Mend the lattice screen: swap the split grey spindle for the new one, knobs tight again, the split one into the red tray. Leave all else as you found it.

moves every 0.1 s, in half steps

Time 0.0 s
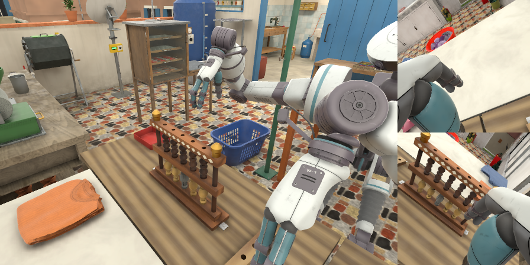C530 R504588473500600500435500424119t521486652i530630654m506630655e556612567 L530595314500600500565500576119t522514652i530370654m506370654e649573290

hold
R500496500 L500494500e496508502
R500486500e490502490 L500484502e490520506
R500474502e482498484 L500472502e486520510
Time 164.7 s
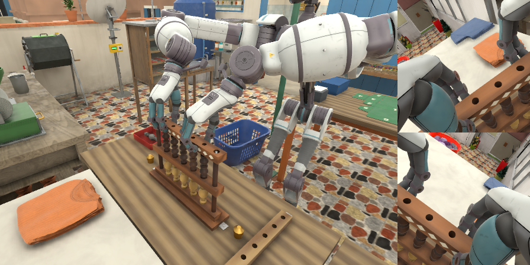C530 R467591424506600494437499423030t522532653i534585655m509581654e462524562 L494592396494600508585501552030t522466652i533413655m509417654e631509383

R502506502 L502504500
R502512502 L502512500e498502500
R502518502e500500496 L502516502e498502500
R502518502 L502516502e498502500
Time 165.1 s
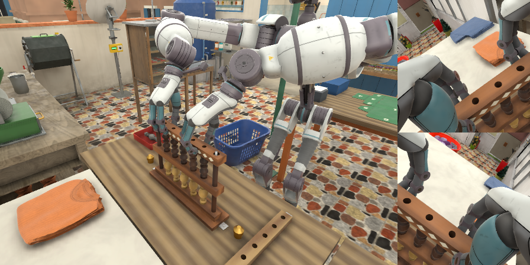C530 R467594424506600494437499423030t522532653i534585655m509581654e462525562 L494594396494600508585501552030t522466652i533413655m509417654e631510383

R502512502 Lt502464486i498523493e498502500
L502504502
Rt502532489i497481494m499486495
hold
Rt502524493i498485496m499489496 Lt501472491i498518495m499513496
Rt501508498i500495499m500496499 L502500502t500490498i499506499m500505499
R502500502t501500500i501500500m501500500 Lt500501500i500499500m500499500
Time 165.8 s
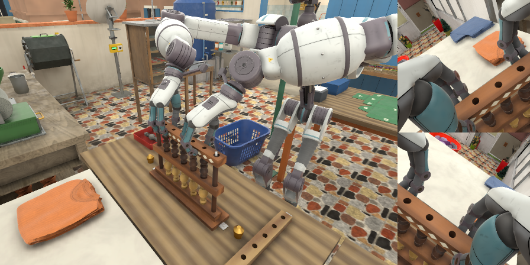C530 R467595424506600494437499423032t522532653i534586655m509582654e462525562 L494595396494600508585501552032t522467653i534413655m510417654e630510383

Rt500499500i500501500m500501500 L502500502
hold
Rt500499500i500501500m500500499 Lt500501500i500500499m500500499
R502498500t500497500i500502500m500502500 L502498502t500503500i500498500m500498500
R500488500t500493500i500505500m500507500 L502492502t500509500i500494500m500493500
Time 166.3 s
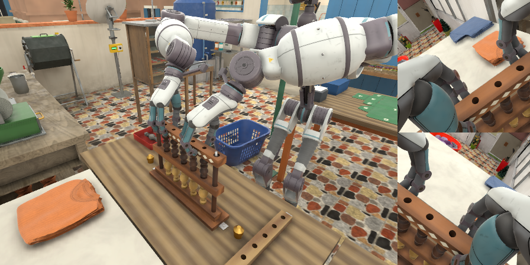C530 R467595425506600494437499422037t522530653i534589655m509584654e462525562 L495595396494599508585501552036t522469653i534410655m510414654e631510383

R500474502t499494500i500506499m500509500 L500480500t499508500i499494500m500492500
R500448502500496502500i500503500m500506500 L500462500t499505501i499497500m500495501
R498428504502494502500t499499500i500499500m500502500e506466508 L502448500500498500500i500501500m500499501
R490420512502488500500e505466522 L506446494500496498500i500503500m499501500
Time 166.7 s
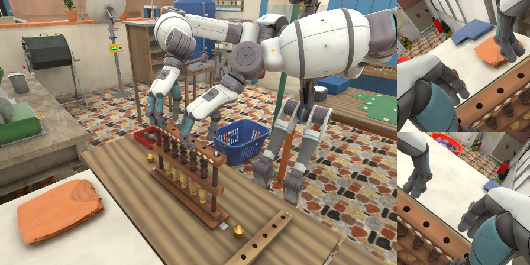C530 R467587425505600495438499421049t522524653i534594655m509592654e463521563 L495589396494599508585501552050t521476653i533405655m510407654e632507383

R481426522502482500500e503480532 L514454486498492498500t500499500i500503500
R469450535500474502500e501496546 L527474475498488498500
R461474543500468502500 L539492463498484498500
R455504551502464502500 L549506449496480496500e536492497
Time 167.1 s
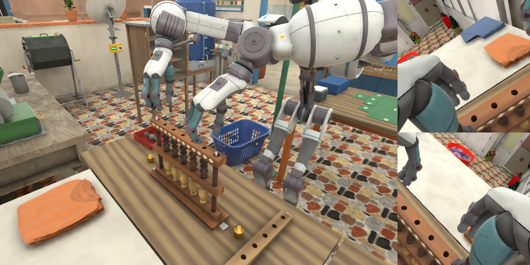C530 R461573432505600497454499411048t521524653i534592655m509592654e463519572 L500581391494600506581501559047t521476654i533408655m509408654e637504383

R453520553502462502500 L559512439496476496500e540490497
R453528555502462502500 L563520437496476496500e540498495
R455530555500460502500 L563524437496476494500e538502495
R455534557500460502500 L557536441496476494500e530514493
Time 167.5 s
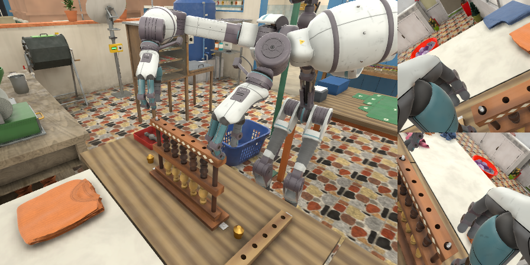C530 R452578444503600499482499402048t521524653i534592655m509592654e463526584 L513585377497600503569500573047t521476654i533408655m509408654e646503382

R453538557500462502500 L551550447496478496500e524516493
R453552553502462502500 L543566457498482496500
R457570549502464504500 L531576469498486496500
R467590539500472502500 L518590480498492496500e490536490
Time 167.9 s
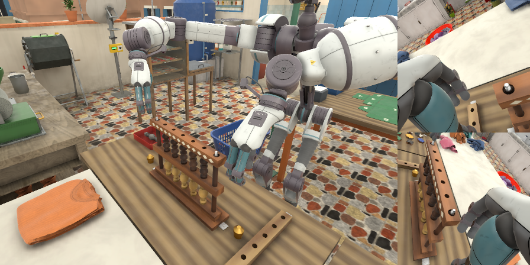C530 R442589456501600500510500400048t521524653i534592655m509592654e463534591 L523598367499600501558500582047t521476654i533408655m509408654e650509380

R477602525500480502500 L508592490498496498500e486540490
R488608514500488502500 L502592498e482544490
R496608506500492500500 L502594500e480542492
R500610502e496534486 L502594500e484560486
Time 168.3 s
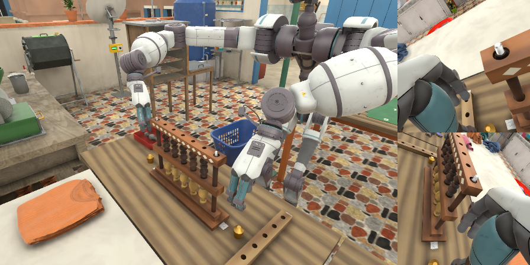C530 R439612460500600499521499402048t521524653i534592655m509592654e463543591 L524618366500600500556500583047t521476654i533408655m509408654e646517378

R500610502502498500500e498534486 L500590500500498500500e496580484
R500594498e498532486 L500574498e494564492
R502584500e498530488 L502562500e492540498
R502560502e500522492 L500542502
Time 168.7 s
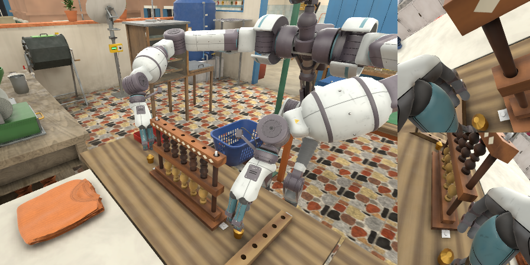C530 R439633460501600500522500402048t521524653i534592655m509592654e463550588 L524635366500600500556500583047t521476654i533408655m509408654e644531376

R500536502498498502500e500514496 L500524502
R500514500 L500510500
hold
R500498498500500500500
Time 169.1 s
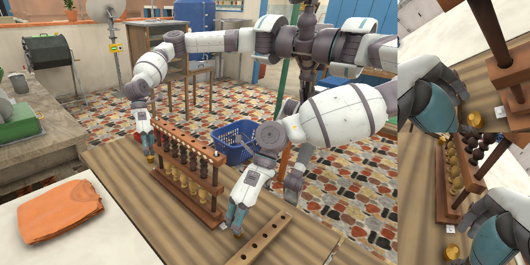C530 R439638460500600500523500403048t521524653i534592655m509592654e463552587 L524638366500600500556500583047t521476654i533408655m509408654e643533376

hold
R500502500t500502500i500498500m500499500 L500502500t500498500i500502500m500501501
R500510500t500505500i500496500m500496500 L500510500t500496500i500504500m500504501
R500522500t500504500 L500520498t500496499i500502500m500501500
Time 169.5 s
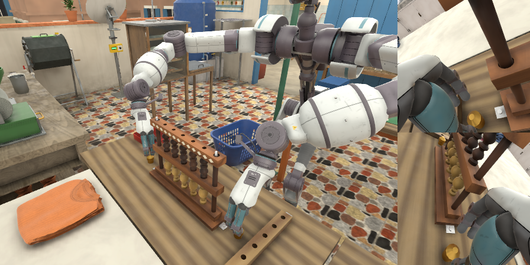C530 R439639460500600500523500403044t521526653i534590655m509591654e463552587 L524639366500600500556500583044t521474654i533410655m509409655e643533376

R500538500t500504500m500499500 L500538498t501483497i499508499m500507498
R500548498t501513498i499493499m499495499 L498548498t500498500i500503500m500503500e488526500
R500544498t500501500i500497500m500498500 L498544498t500498501i500505500m500506500e484518502
R500530500t500501501i500495500m500495501 L498528498t499501501i501505500m500507500e488512502
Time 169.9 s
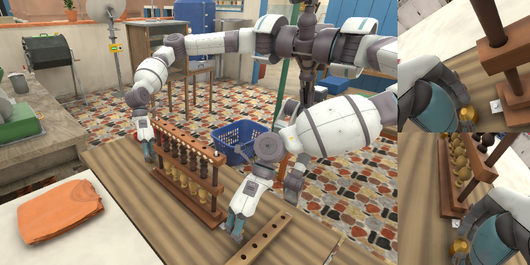C530 R439648460500600500523500403030t522535652i533584654m509586654e463556585 L524648365500600501556500583032t522467653i533415655m509415654e640538376

R500512500t499495501i500496500m500494501 L500512500t500497500m500505500e496508500
Ri500495500m500491500 L502506502t500501500i500504500m500504500e498506500
Ri500501500m500495500 Li500499500m500504500e498500500
Rt500505499i500499499m500499499 Lt501484496i499507498m500507497
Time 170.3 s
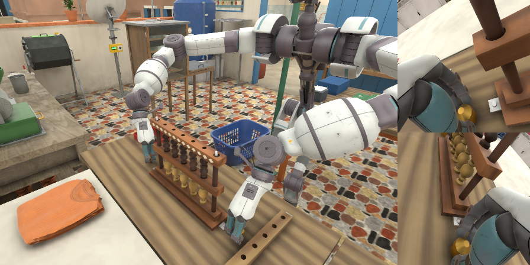C530 R439649460500600500523500403029t521530653i534580655m509578654e463556584 L524649365500600500556500583027t521468653i534420655m509421654e640538376

Rt502521495i499491498m499493497 Lt503467489i498514495m500512494
Rt504536488i498483495m499486493 Lm499512494
R500500500i498483495m499484493 Li498515495m499513494
Rt503529490i498484495m499485494
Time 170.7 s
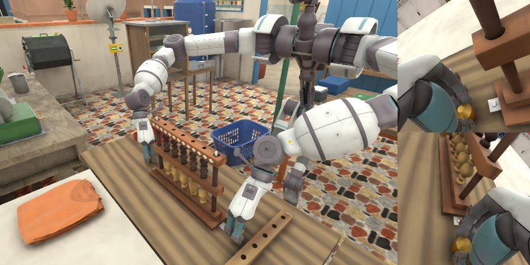C530 R439649460500600500523500403022t522536652i534579654m509578653e463556584 L524650365500600500556500583022t521463652i534420654m508422653e640538376

Ri497484495 Lm500513495
Rt503530490i497484495
R500494500t503531489 L500494500
R500484500 L500486500
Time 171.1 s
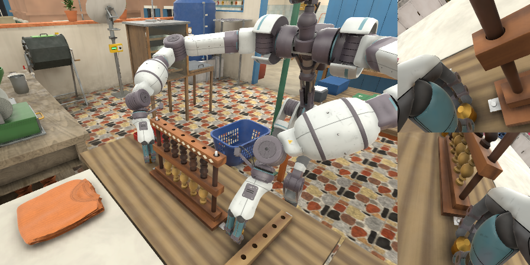C530 R439649460500600500523500403021t522536652i534579654m508577654e463556585 L524649365500600500556500583022t521463652i534420654m509422654e640538376

R500466500500496500500 L500472500500498500500
R500448500500488500500e498480500 L500454502500492500500
R500434500500480500500i497483494m500485493 L500434500500484500500t503471490i497516495m499514494
R498422500500472500500t503534487i497481494m500484493 L500422500500476500500t504467487i497518494m499516493
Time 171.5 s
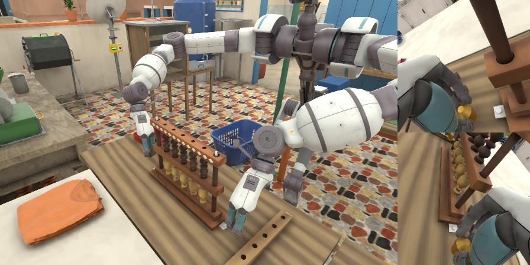C530 R439639459500600499531500405021t522536652i534579654m508577654e462553585 L524640365499600500550500586022t521463652i534420654m509422654e641534376

R498418502502466500500i497482494 L500416500500470498500t504463485i497520493m499518492e490456506
R500414500502462500500e497476478 L498410502500468498500t505461484i497521493e484450506
R500412498502462498500t503533488e497474474 L498408500500466498500t505462485e482452510
R500410498500462498500e495474468 L498410500500466498500t504463485i496520493e482454510
